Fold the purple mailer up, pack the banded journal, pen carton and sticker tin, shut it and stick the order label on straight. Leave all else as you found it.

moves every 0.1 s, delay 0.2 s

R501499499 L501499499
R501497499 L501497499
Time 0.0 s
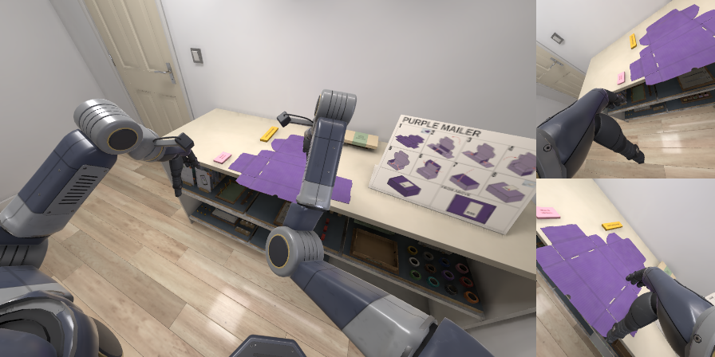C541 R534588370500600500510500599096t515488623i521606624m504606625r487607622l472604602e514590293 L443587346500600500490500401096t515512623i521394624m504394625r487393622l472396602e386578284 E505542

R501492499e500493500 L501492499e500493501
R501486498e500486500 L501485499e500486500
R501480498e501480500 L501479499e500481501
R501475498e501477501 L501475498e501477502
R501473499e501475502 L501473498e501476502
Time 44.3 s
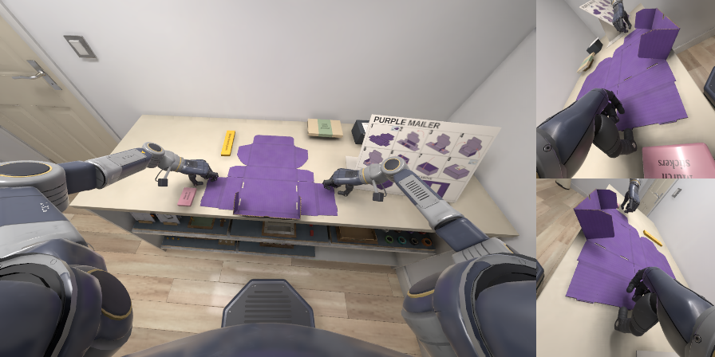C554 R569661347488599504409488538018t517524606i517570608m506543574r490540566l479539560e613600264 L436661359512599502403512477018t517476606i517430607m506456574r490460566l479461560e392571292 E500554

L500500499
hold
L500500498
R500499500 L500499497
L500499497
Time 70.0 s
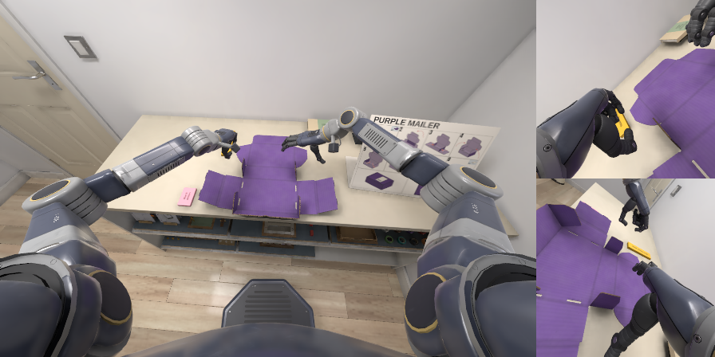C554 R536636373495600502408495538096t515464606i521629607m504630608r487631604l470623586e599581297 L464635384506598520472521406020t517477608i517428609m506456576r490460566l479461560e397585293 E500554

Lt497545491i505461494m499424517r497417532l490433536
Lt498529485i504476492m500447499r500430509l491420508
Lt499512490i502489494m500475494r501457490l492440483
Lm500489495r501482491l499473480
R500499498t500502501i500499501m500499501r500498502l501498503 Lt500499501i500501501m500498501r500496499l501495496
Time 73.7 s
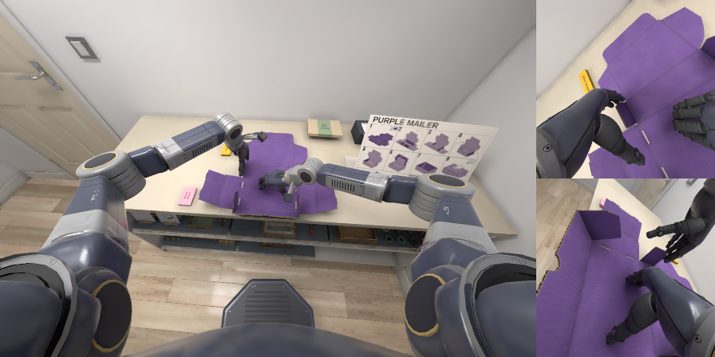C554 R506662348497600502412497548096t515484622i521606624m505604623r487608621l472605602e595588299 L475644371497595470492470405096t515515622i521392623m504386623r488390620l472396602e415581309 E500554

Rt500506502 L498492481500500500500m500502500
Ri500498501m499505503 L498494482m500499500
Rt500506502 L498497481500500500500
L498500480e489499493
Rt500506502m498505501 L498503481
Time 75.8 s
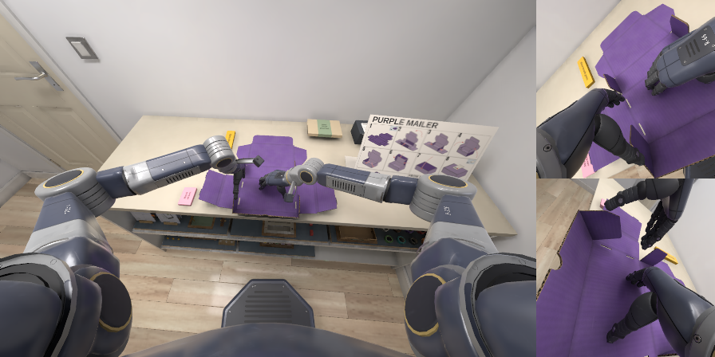C553 R507662348497600502412496548096t515487623i521607624m504607625r487608621l472605602e595588299 L473644346497596473493472404096t515515622i521392623m504391624r488390620l472395602e401583300 E500554

L499487506e500490504
Rt502508503 L500474513e502483508
L502478526e509486512
L503490537499500500500e516491515
L504498545498500500500e523494518
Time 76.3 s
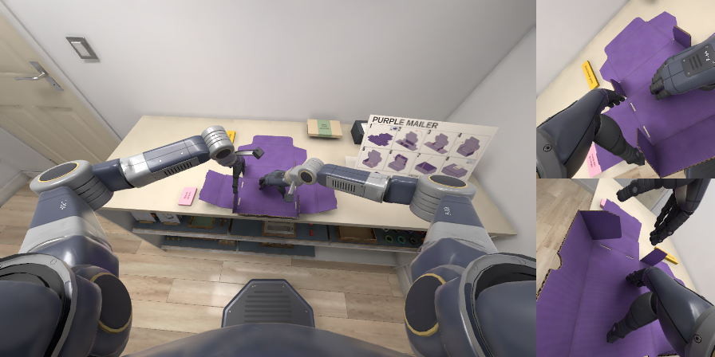C553 R507662348497600503412496548096t515487623i521607624m504607625r487608621l472605602e595588299 L473637349497596473492473404096t515515622i521392623m504391624r488390620l472395602e402579301 E500554

L504501548e526496518
L504504544499500499500e526498516
Rm498507501 L503508537499500500500e525500513
L501515525e519504508
L500521514500500500500e511509502
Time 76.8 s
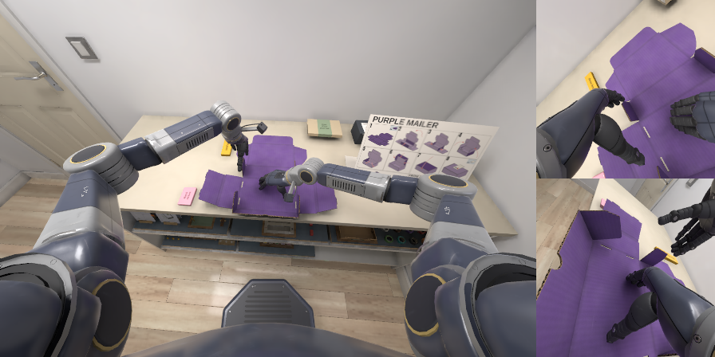C553 R506662348497600502412496548096t515487623i521607624m504607625r487608621l472605602e595588299 L476636372497595470492469405096t515515622i521392623m504391624r488390620l472395602e414576310 E500554

L499525506e507512500
L499524502e503510498
L499516501
hold
hold
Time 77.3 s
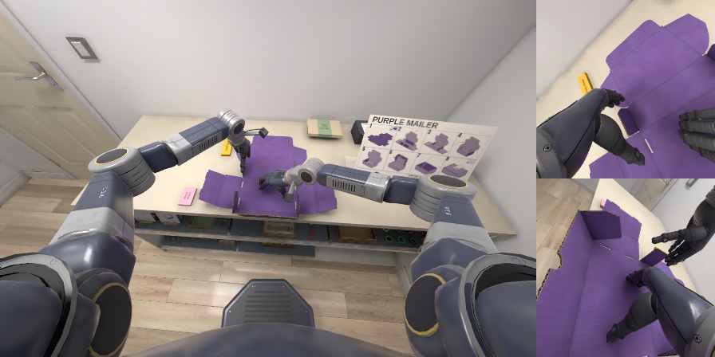C553 R507662348497600503412496548096t515487623i521607624m504607625r487608621l472605602e595588299 L476647377497595469492469405096t515515622i521392623m504391624r488390620l472395602e421580312 E500554

hold
L498502496
L497501490
L497498488
L498494489
Rt501509502 L499492489500500500500
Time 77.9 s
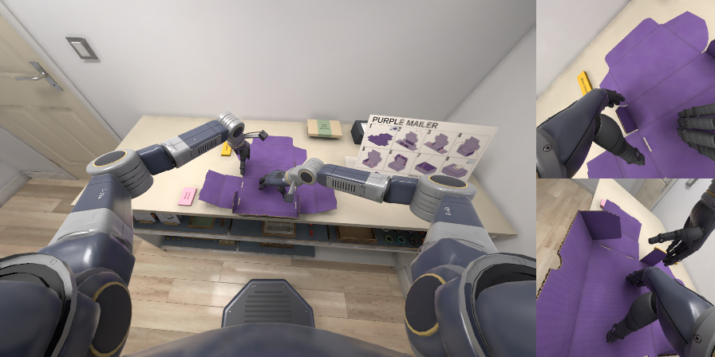C553 R506662348497600503412496548096t515487623i521607624m504607625r487608621l472605602e595588299 L476647375497595470492469405096t515515622i521392623m504391624r488390620l472395602e419581311 E500554

L498492489m500504501
Rm497507500 L498492488500500500500m500506502
L498493488m500509502
L499497492m500511503
L499501496m500513503
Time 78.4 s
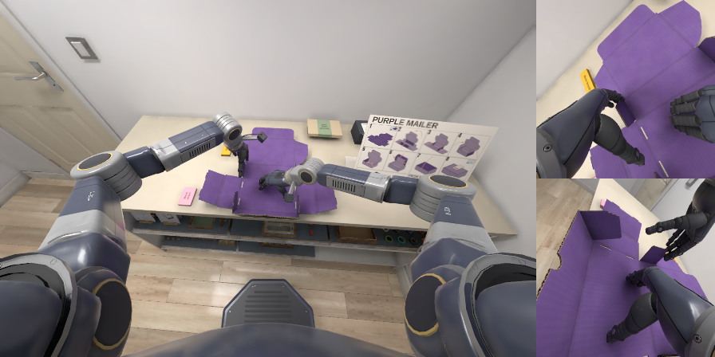C553 R506662348497600502412496548096t515487622i521607624m504607625r487608621l472605602e595588298 L475642368497596471492471405096t515515622i521392623m504384622r488390620l472395602e413580308 E500554

Lm500514503
Rt501510503 Lm501516503
Lm501517503
Rm497507499 Lm501518503
Lm500518504l500497498
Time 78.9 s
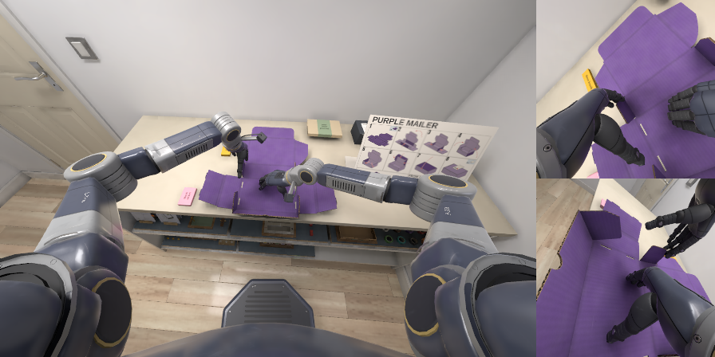C553 R506662348497600502412496548096t515487622i521607624m504607625r487608621l472605602e595588299 L475641367497596472492472404096t515515622i521392623m504385622r488390620l472395602e412580308 E500554

hold
Rt502510503 Lm500518504l500498499
Rm498507501 L500507494m500518503e498499499
L499508490498500499500
Rt502510503 L498507485m500519503
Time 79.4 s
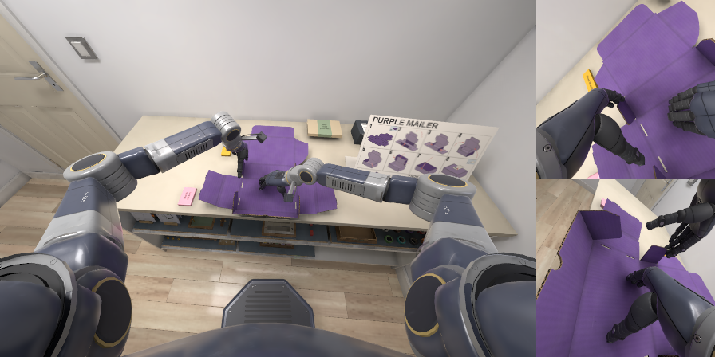C553 R506662348498600502412497548096t515487623i521607624m504607624r487608621l472605602e595588299 L475641367497596472492472404096t515514622i521392623m504388623r488390620l472393601e412580308 E500554

L498506483
L499507487m500522504
L498509491m500524504
Lm500525504
L499510494m500526504
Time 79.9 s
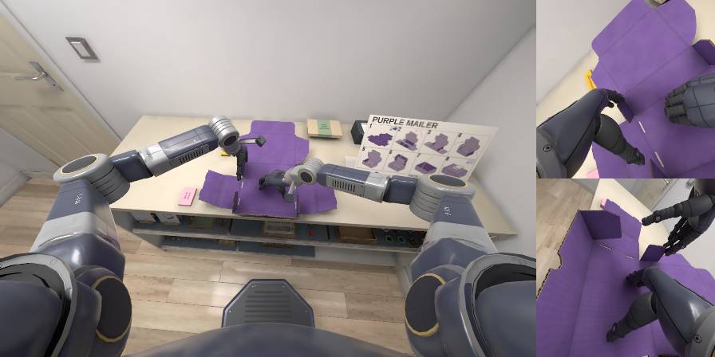C553 R507662348497600502412497548096t515488623i521607624m504607625r487608621l472605602e595588299 L475640364498597476492475403096t515514622i521392623m504386622r488390620l472393600e408580306 E500554

Rm497506501 Lm500527504
L499510496m500528504
L500510504m501529504
L500511512m501529504
L500512516
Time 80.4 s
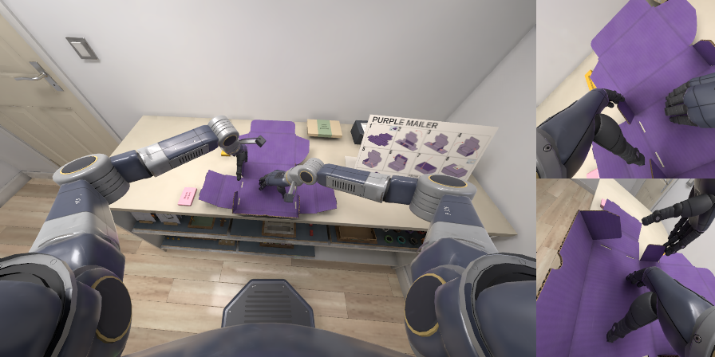C553 R506662348497600502412496548096t515488623i521607624m504607625r487608621l472605602e595588299 L475640364498597476492476403096t515515622i521392623m503389623r488390620l472393600e408580306 E500554

Rt502509502 L501513517
L501515517495500500500m500516501
L500517516m500511501e516500508
L500518510m500506500e513502506
L499518504m500503501
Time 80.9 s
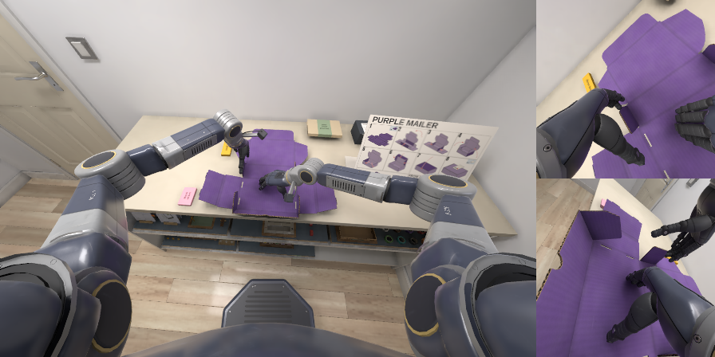C553 R506662348497600502412496548096t515487623i521607624m504607625r487608621l472605602e595588299 L476643374497596473492473404096t515514622i521392623m504405626r488390620l472393600e415580310 E500554

L499515494497499500500m500500501
L498510485m500497500
L498502483m500498500
L498496484m500502500
L498493484m500506501
